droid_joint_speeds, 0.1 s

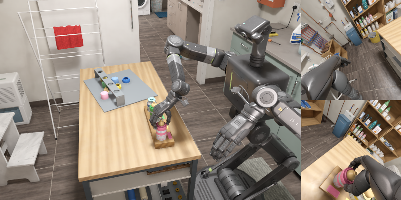R joints 110 21 -113 111 -120 67 -85, 474 -15 121, 0 1 -100, 100 9 0, 50, tips 14 15 124, 24 80 125, 5 80 125, -9 40 59, -21 40 54. L joints 96 88 -53 126 84 -98 48, 349 397 317, 0 0 -100, -97 -25 0, 96, tips 15 12 123, 21 -106 124, 4 -106 125, -13 -107 122, -28 -104 102. Torso joints 276. Base. Camera 738 960 950, -17 -81 -55, -98 22 -2

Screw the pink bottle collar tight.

[-0.07, -0.67, 0.06, -0.66, 0.77, 1.15, 1.64, 0.64, 0.000, 0.000, 0.000, 0.000, 0.000, 0.000, 0.000, 0.000, 0.000, 0.000, 0.000, 0.000, 0.000, 0.000, 0.000, -0.01, 0.00, -0.01, 0.01, -0.01, 0.01, 0.01, 0.00, 0.000, 0.000, 0.000, 0.000, 0.000, 0.000, 0.000, 0.000, 0.000, 0.000, 0.000, 0.000, 0.000, 0.000, 0.000, 0.005, 0.000, 0.000, 0.00]
